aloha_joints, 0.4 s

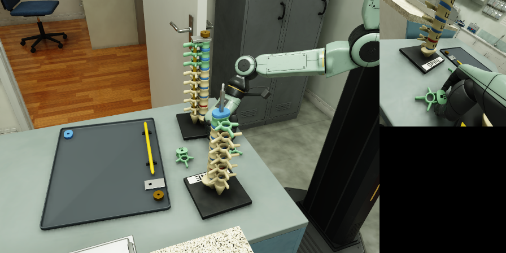R joints 38 -11 86 38 -64 -66, 405 -91 22, -4 13 -99, 96 28 0, 20, tips 19 29 148, 20 83 150, 8 53 85, -13 48 75. Torso joints 840. Base. Camera 766 610 686, -26 -75 -60, -95 32 0
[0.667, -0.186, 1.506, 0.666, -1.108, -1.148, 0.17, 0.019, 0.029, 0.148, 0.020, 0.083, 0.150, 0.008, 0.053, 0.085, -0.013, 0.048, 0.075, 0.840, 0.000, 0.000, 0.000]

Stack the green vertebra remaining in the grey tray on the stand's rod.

[0.656, -0.224, 1.690, 0.623, -1.207, -1.028, 0.04, 0.021, 0.044, 0.145, 0.022, 0.068, 0.147, 0.008, 0.053, 0.080, -0.013, 0.049, 0.071, 0.840, 0.000, 0.000, 0.000]
